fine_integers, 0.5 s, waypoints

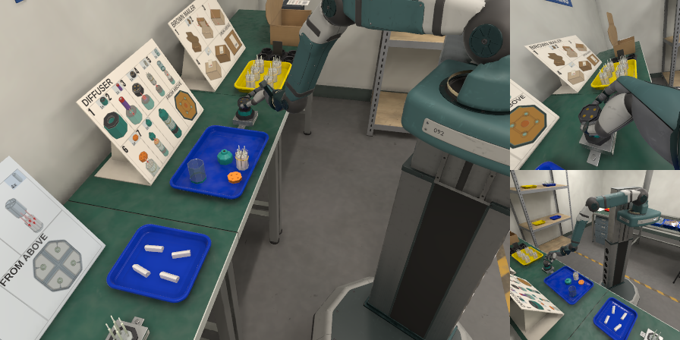R -78 -708 77, 39 -78 -49, -89 -45 1, 23, tips 15 20 124, 15 72 125, 7 44 63. Base. Camera 746 114 758, -55 -53 -65, -66 75 -5
-7841,-70806,7724,19898,-12109,11563,2308,1517,2014,12443,1509,7197,12500,669,4447,6320,0,0,0

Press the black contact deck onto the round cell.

-7841,-70881,6455,19900,-12102,11568,786,1516,2953,12225,1611,6284,12329,671,4454,6319,-13,0,3
